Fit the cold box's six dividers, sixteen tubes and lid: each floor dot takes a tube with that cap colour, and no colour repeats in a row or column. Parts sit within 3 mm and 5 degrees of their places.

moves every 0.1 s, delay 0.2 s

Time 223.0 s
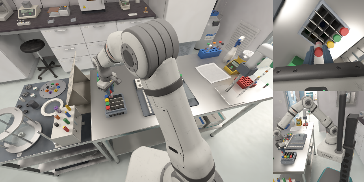C551 R455654366501600500449500414021e499539305 E513551

R500515500
R500509500
R500506500
hold
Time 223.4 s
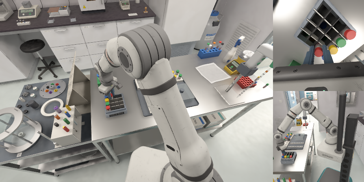C551 R455662366501600500449500414021e497543309 E513551

hold
R500501500500500500510
R500501500500500500507
hold
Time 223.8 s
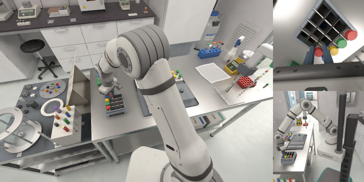C551 R455663366501600500449500414021e496543309 E513551

hold
R500498500
R500490500
R503481501
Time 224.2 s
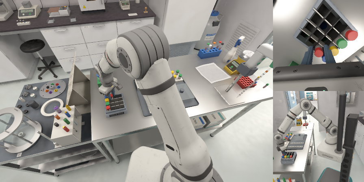C551 R455663366501600500449500414028e496543309 E513551

R515479509
R530483519500500500509
R542491529
R548498532
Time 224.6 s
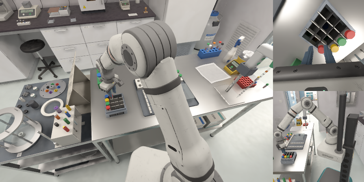C551 R459657369501600500449500414028e499541308 E513551

R549502533500501500500
R550502534
R550502534
R550502533
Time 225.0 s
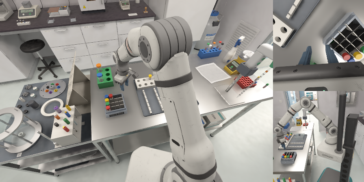C551 R479656381500600500448500415037e508540313 E513551

R549502533501501499500
R550502533
R550502533500501500500
R550502533
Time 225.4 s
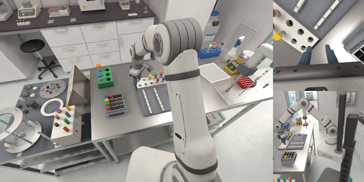C551 R499657395501600500447500415037e517544320 E513551

R550502533
R548502532
R541501528501501499500
R533501522
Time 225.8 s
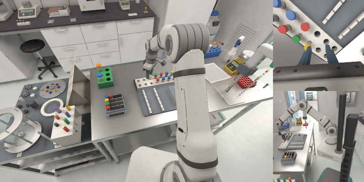C551 R523657410500600499447499415037e529551330 E513551

R521500514
R511500507500500500500
R503500502
hold
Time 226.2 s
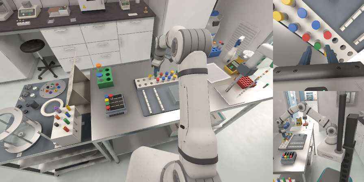C551 R532658416501600500446500416037e534555334 E513551

R500499500
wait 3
R500506499
R500513499
R500519500
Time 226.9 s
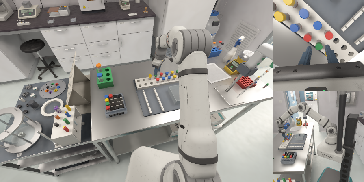C551 R533658416501600500446500416037e534556334 E513551

R500520500
R500515500
R500508500500501501480
R500504499
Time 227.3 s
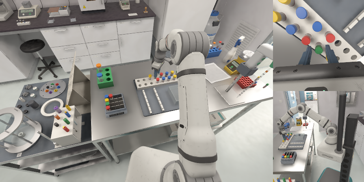C551 R533664416501600500446500416037e534558336 E513551

R500502499500500500500
R500501500
hold
hold
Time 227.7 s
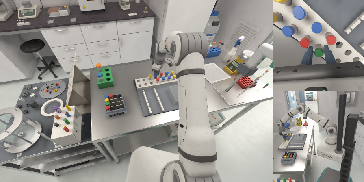C551 R533667416500600500446500416022e534559337 E513551

hold
R500500500500500500495
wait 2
R500494499
R500487499
R500478500
R498471499
